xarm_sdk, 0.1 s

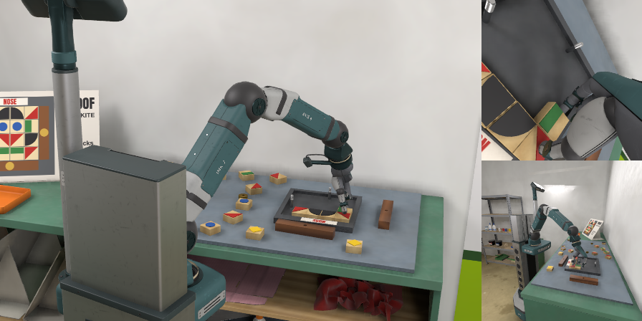R 633 -187 48, -22 -33 -92, 92 24 -31, 30, tips 15 16 124, 15 79 126, 6 43 74. Base. Camera -1081 -833 821, 82 47 -33, 51 -86 2
arm.set_servo_cartesian([633.3, -186.8, 48.3, -161.3, 14.3, 109.6])
arm.set_gripper_position(269)
arm.move_thumb(15.2, 15.9, 124.4)
arm.move_index(15.1, 79.2, 125.7)
arm.move_middle(6.5, 43.5, 74.0)
base.move(0.0, 0.0, 0.0)

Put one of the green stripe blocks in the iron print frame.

arm.set_servo_cartesian([638.4, -185.4, 48.6, -161.3, 14.3, 110.1])
arm.set_gripper_position(257)
arm.move_thumb(14.8, 15.4, 124.4)
arm.move_index(15.1, 76.5, 125.2)
arm.move_middle(5.7, 43.5, 73.8)
base.move(0.1, 0.0, 0.0)
